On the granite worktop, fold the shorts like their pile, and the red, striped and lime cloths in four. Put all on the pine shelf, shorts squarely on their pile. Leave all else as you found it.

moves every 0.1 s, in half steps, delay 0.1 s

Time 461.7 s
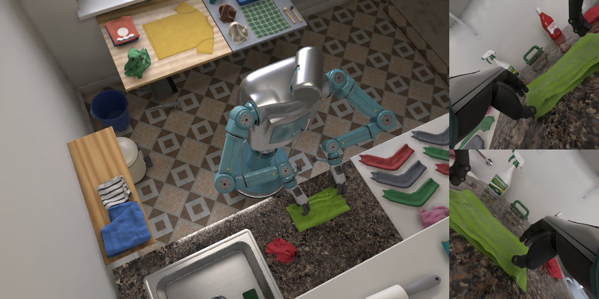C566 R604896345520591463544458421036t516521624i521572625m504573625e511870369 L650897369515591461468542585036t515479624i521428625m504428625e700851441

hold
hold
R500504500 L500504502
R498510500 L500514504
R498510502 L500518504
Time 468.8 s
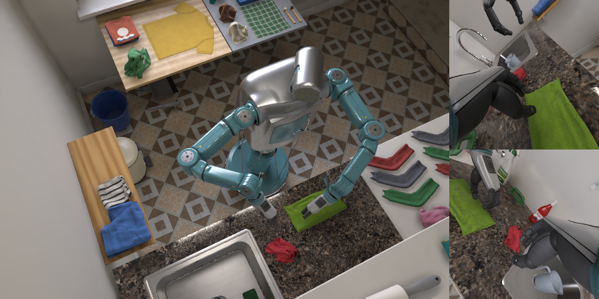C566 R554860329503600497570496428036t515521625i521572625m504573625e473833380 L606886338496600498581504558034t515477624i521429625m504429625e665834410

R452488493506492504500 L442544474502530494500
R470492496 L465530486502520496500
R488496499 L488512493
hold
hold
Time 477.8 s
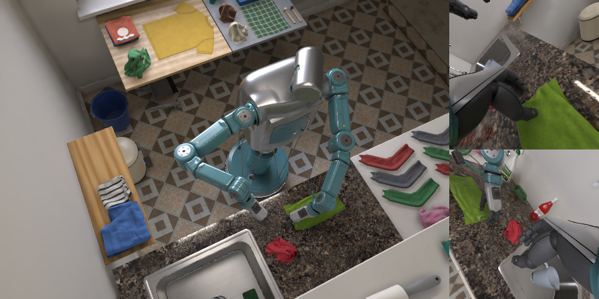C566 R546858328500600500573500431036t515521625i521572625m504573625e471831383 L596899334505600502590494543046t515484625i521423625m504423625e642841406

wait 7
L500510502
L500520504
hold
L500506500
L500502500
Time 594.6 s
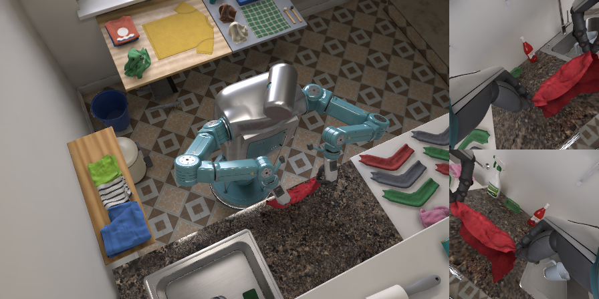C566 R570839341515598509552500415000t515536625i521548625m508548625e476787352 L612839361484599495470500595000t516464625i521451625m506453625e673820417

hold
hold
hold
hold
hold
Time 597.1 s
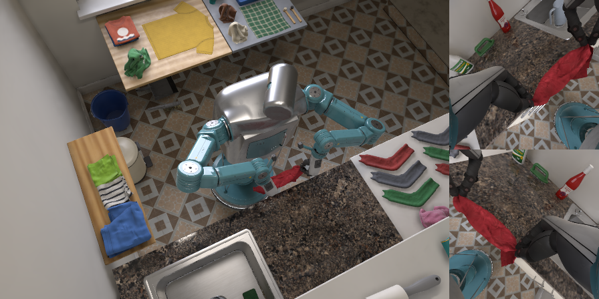C566 R559866362496593538555534423000t515536625i521547625m508548625e478794347 L602867383474593528477466591000t516464625i521451625m506453625e674835418

R507564486498500498500 L507564486498500500500
R514554471496502498500 L514556471496500500500
R519546459496502498500e519524483 L521546459494500500500
R523540449496502498500e521520485 L525540452494498498500
R526538448494500498500e519520485 L526536448494498498500
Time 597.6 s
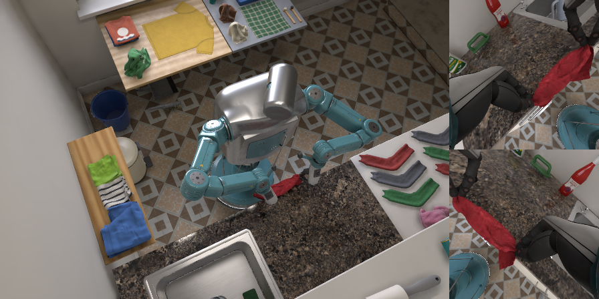C566 R563880354497593536554531422000t515536625i521547625m508548625e483801342 L606880375475593525477469592000t516464625i521451625m506453625e675843422

R526534446494500496500e521522487 L524534445494498498500
R526530446494502496500 L526532446494498500500
R526528444494502496500 L526528446492500497500
R526524444494502498500 L528524444492500497500e496504496
R528518442492502495500 L528518442492498497500e497500492
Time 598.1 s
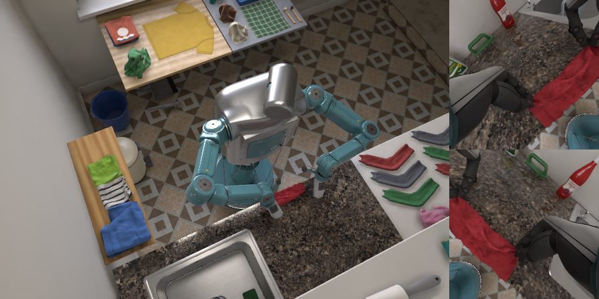C566 R570888340500595532554526420000t515536625i521547625m508548625e489807339 L613888361476595520476474594000t516464625i521451625m506453625e674846421

R528512440490502495500 L530512440490498497500
R528508440490502493500 L528508440490498497500
R530504440490502493500e522506495 L528504440488498497500
R528506440490502493500 L528504440488498497500
R528504440488502493500 L530504440488498495500
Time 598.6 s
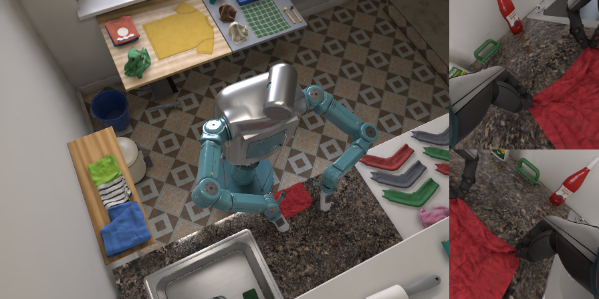C566 R577890324505597524554517418000t515536625i521547625m508548625e494810337 L620891345478597511474483595000t516464625i521451625m506453625e672847419

R530502440488502493500 L528504440488498497500
R528500438490502493500 L530502438488496497500
R530500438490502493500 L530500440490498497500
R528500440492502495500e528510498 L530500440490498495500
R530500440492502495500e532512498 L528498440490498497500
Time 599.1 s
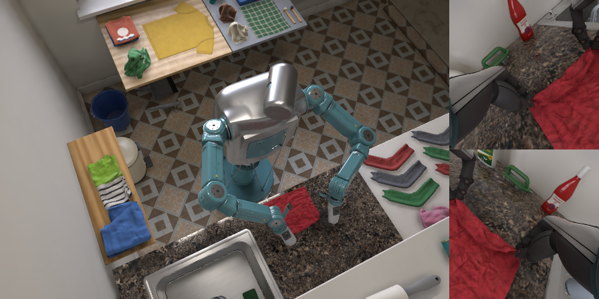C566 R585891308510598516554508416000t515536625i521547625m508548625e501814336 L628891329481598503472492596000t516464625i521451625m506453625e669847414

R528500438490502495500e534514498 L528498440490498497500
R528498440490502493500 L528496438490498497500
R528496444492502493500 L528496442490498497500
R516498463 L518498465
L507500486
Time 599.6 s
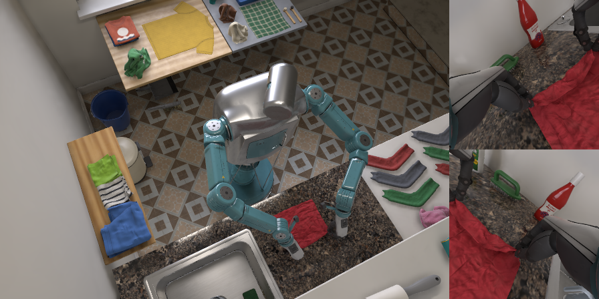C566 R592891294515598510553501415000t515536625i521547625m508548625e507818336 L635891315483598496470499596000t516464625i521451625m506453625e664847409

R500498498498500500500
L498500502498500498500
R502500500498500500500
hold
hold
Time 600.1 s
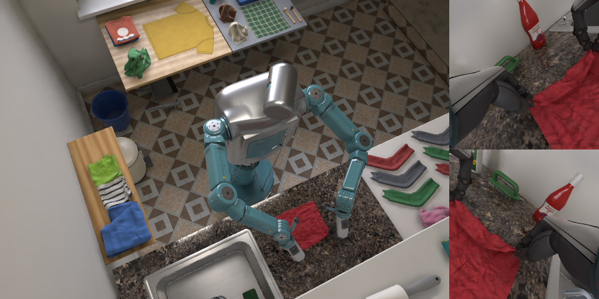C566 R592891294515599509553500415000t515536625i521547625m508548625e508819336 L635891314484599495470500595000t516464625i521451625m506453625e664847408

hold
R491488509496504498500 L499488508494500500500
R485476521490506493500 L497476518490500497500e523492522
R480472531487506491500 L494472528486500497500
R482480535486506493500 L490478529486500497500
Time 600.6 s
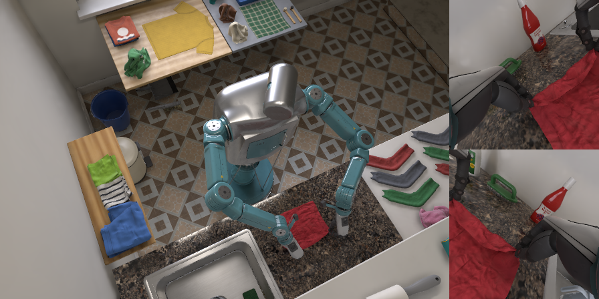C566 R590887297519598503550493414000t515536625i521547625m508548625e503815336 L634887317485598489470507595000t516464625i521451625m506453625e667846412

R484486535488504493500e468488502 L486484533486500497500
R484490537490502493500 L484490537488498497500
R481496539490502493500 L481494539488498497500
R483498541488502493500 L481498539488498495500
R483508539488502493500 L483508539488498495500
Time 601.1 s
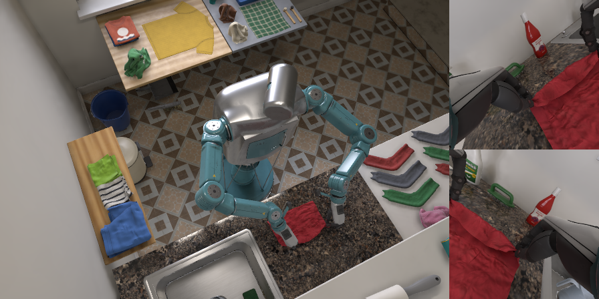C566 R585884306525597492546481414000t515536625i521547625m508548625e494815336 L630884326488597477469519593000t516464625i521451625m506453625e672849419

R484514537488504493500 L483514539488498495500
R484518537488504493500e484522499 L484518537488496497500e508518527
R484520537488502493500 L484520535486498497500e506518526
R484524533488502495500 L486524533486498497500
R488526529490502495500 L486528529488498497500
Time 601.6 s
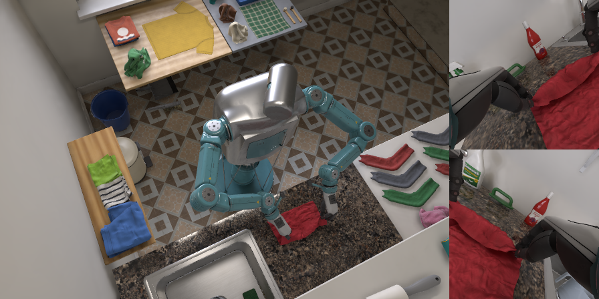C566 R581889315530594481543469415000t515536625i521547625m508548625e490822336 L626889335492593465468531590000t516464625i521451625m506453625e674855427

R493518518 L493518518494498498500
R498508506498500498500 L498508506
hold
hold
hold
hold
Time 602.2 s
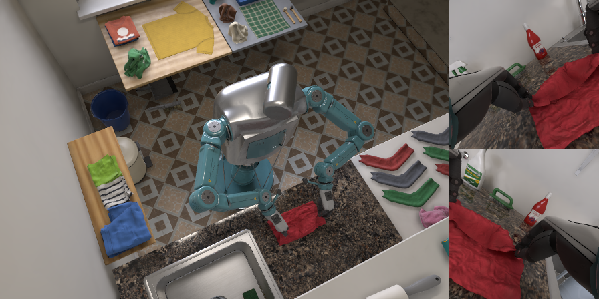C566 R580891317531592479542466416000t515536625i521547625m508548625e489825336 L625891337493593463468533589000t516464625i521451625m506453625e674857428

hold
R498500500 L500500502
R494498502 L500500504498500500500
R492498501 L500500506
R490500501498500500500 L500498506498500498500
R490500501 L502498504
R492500501498500498500 L502500504
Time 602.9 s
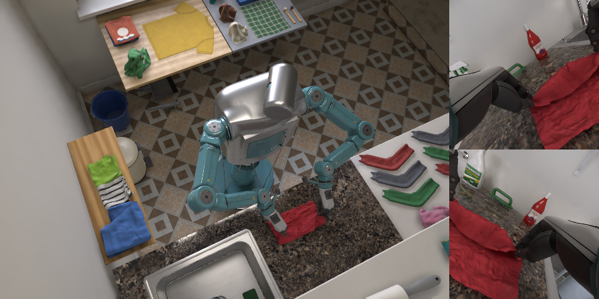C566 R579891318531592478542466416000t515536625i521547625m508548625e488825336 L625891338494592462468535588000t516464625i521451625m506453625e674857429

R492500499 L500500506498500500500
R492500499 L500500506
R490500501498502500500 L500500504498500500500
R490498501 L502498504
R492500501 L502498506498500498500
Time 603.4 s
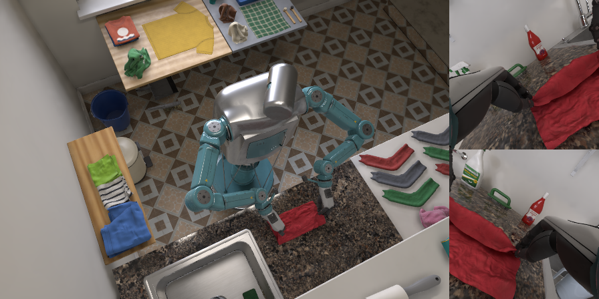C566 R576891318532592476541464416000t515536625i521547625m508548625e485826336 L625891340494592461468536588000t516464625i521451625m506453625e675858430

R492500501
R494500500498500500500 L500502504498500500500
hold
L500500500
hold
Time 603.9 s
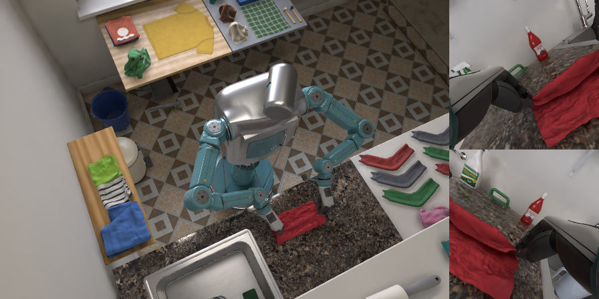C566 R575890318532591475541463416000t515536625i521547625m508548625e484826337 L625891340495591459468537587000t516464625i521451625m506453625e675858431

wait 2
R498500504512498505500 L500500504512502503500
R498500506523494512500e502462502 L498500506526504506500
R498498506527494516500 L496498506532506508500
R497500508527494516500 L496500506531506510500
R497500510527494516500 L498498506529504510500e499470482
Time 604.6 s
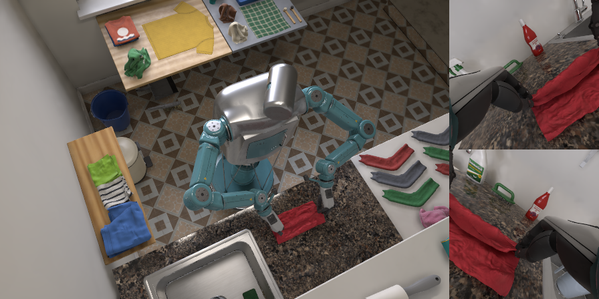C566 R574891319525596490546479414000t515536625i521547625m508548625e485818337 L625891342490596475470521593000t516464625i521451625m506453625e675853427

R495502508527494516500 L497500508530504508500
R498500506527494516500 L495502508532506508500
R498502506527496516500e514480501 L496504506532506508500
R498502506527496516500e510492499 L498502504530506508500
R495504508529494516500 L498502506530506508500
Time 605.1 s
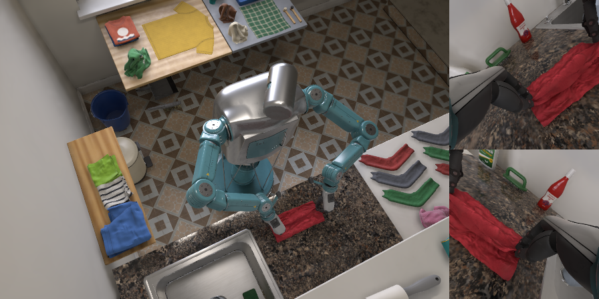C566 R573891322511598515551507414000t515536625i521547625m508548625e488812338 L623891345482598503474493596000t516464625i521451625m506453625e674847422

R497506508529494516500 L497504508531504510500
R500504506527494516500 L498504506531504510500
R497506508527494516500 L498506506530506508500
R495506508525494514500 L496506506528506508500
R498504506517496509500 L498504504518504505500
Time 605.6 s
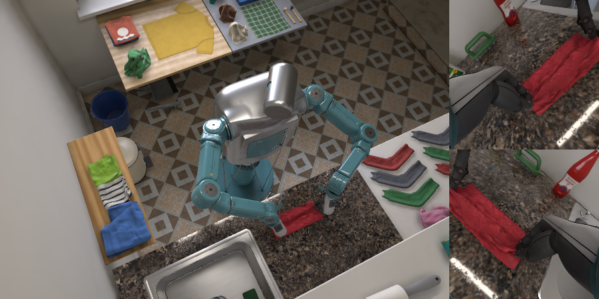C566 R572892325497592539552535422000t515536625i521547625m508548625e494813337 L622892347475592530480465592000t516464625i521451625m506453625e670846416

hold
R500500500
hold
hold
hold
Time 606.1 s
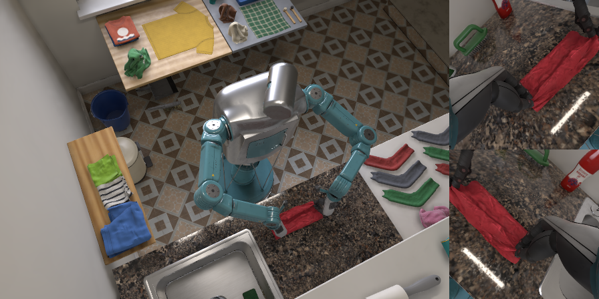C566 R572893326494590543552540425000t515536625i521547625m508548625e495813337 L622893348474590535482460590000t516464625i521451625m506453625e670846415

L500500500
R500492498 L502492496
R505478490496502500500 L505478490496498500500
R507466482494502498500 L507466484494498498500
R509464479492502497500 L509464481494498498500
R510468475494502498500 L512466475494500498500
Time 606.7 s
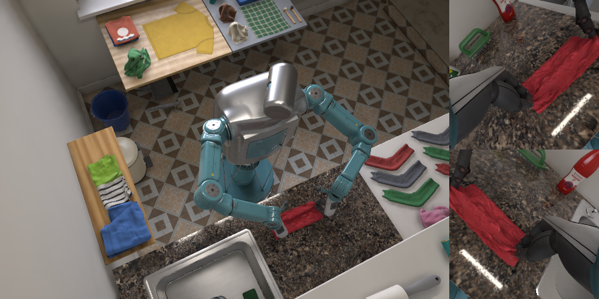C566 R573888323495591541552537423000t515536625i521547625m508548625e494811337 L623888345474591532480463591000t516464625i521451625m506453625e670843414

R514472469494502498500 L514472469492500497500
R514474465494500496500e510488503 L516476467492498497500
R514480465494500496500 L516480465494498498500
R514486463494500498500 L516486463496500500500
R517496461 L517494461496500500500
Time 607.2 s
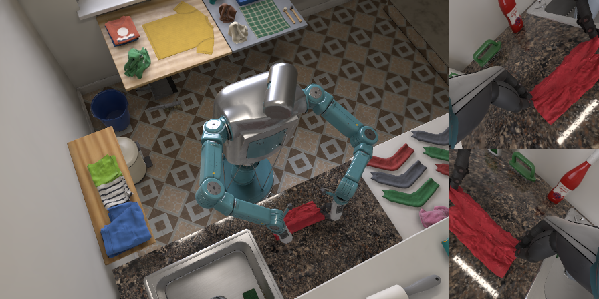C566 R576882316498593537552532421000t515536625i521547625m508548625e496809338 L626882338475593527479468592000t516464625i521451625m506453625e668841411

R519502461 L519502461
R519506461 L519506461
R516512463 L518512463
R514520467502500500500 L514520467502500500500
R510528477504500502500 L510528477506500500500
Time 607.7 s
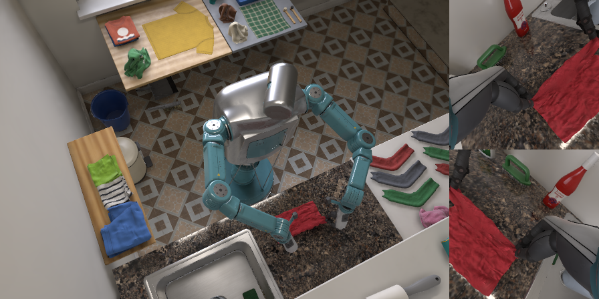C566 R581883305498593536552531421000t515536625i521547625m508548625e505815336 L631883327475593526479469593000t516464625i521451625m506453625e662840405

R503532492508500505500 L503532492508502503500e489502487
R495528508508498505500 L497528510510502503500e498504496
R488520525508498505500e498502498 L490520525510502503500
R484514535508498505500 L486516535508502503500
R484516537508500505500 L483516539506502502500
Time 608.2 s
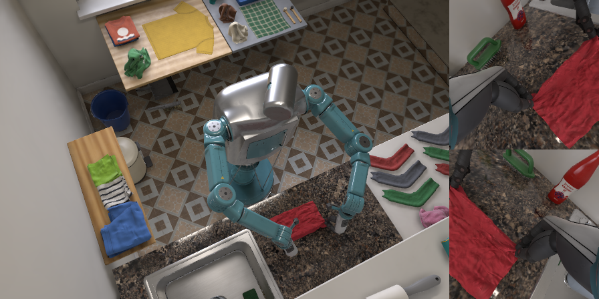C566 R580889306494591542552539424000t515536625i521547625m508548625e506818336 L630889328474591533481461590000t516464625i521451625m506453625e662842404

R484520535506500504500 L484518537506500500500
R484520533504500502500 L484520535506500500500
R486516529504498502500 L488518529506502502500
hold
hold
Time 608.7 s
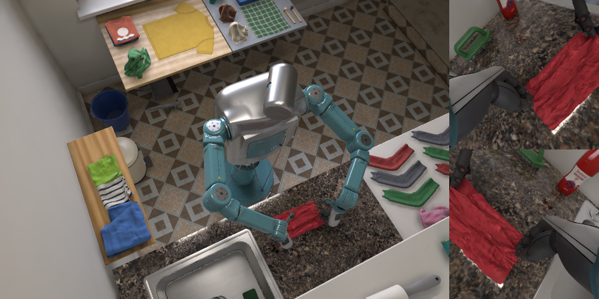C566 R576893315491589546551543426000t515536625i521547625m508548625e503818336 L627894337473589538483457589000t516464625i521451625m506453625e665845408

hold
R495504508 L495504508
R493508518 L493508518
R491512519500500498500 L493512522
R493512520 L493512520
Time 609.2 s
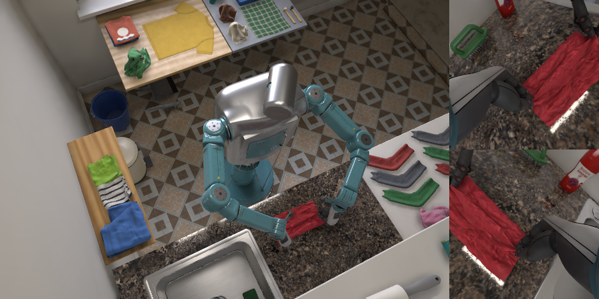C566 R576895317491589546551543426000t515536625i521547625m508548625e501818336 L626895339473588538483457588000t516464625i521451625m506453625e666846410

R491512517e490492501 L491512517
R491512517 L491512517
R491512519 L493512520
R493514520 L493514520500498498500
R493514518496500500500 L493516518496498498500
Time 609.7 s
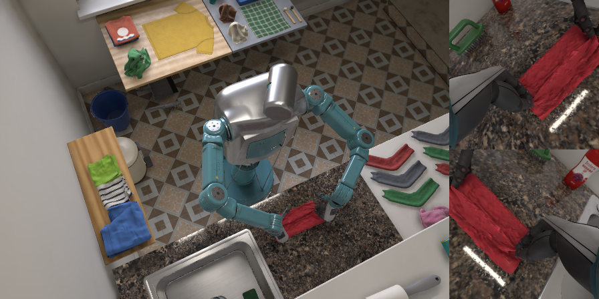C566 R573898322492589546552543426000t515536625i521547625m508548625e499818336 L624898344473588538483457588000t516464625i521451625m506453625e668848413

R493514516494502498500 L493514516494498498500
R495508510 L495508512496500500500
R498504504
hold
hold
